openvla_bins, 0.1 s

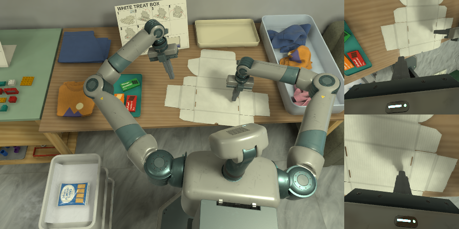R 341 -89 1456, -1 53 85, 99 10 -5, 0. L -2 -188 1283, 28 63 72, 95 -8 -29, 0. Base. Camera 1981, 1 -53 -85

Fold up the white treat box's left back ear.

128 128 128 128 128 128 1 133 122 145 130 123 132 0 128 128 128
